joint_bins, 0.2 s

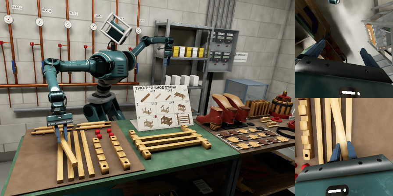R joints 85 123 -107 86 -84 44 -3, 173 -743 83, 34 -25 -91, -59 -81 0, 21. L joints -18 126 35 103 126 -93 31, 390 334 363, 0 0 -100, 0 100 0, 110. Torso joints 394. Base. Camera 814 -1441 578, -30 91 -28, 94 33 7

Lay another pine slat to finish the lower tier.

123 123 132 148 122 127 131 0 128 128 128 128 128 128 128 255 128 128 128 128
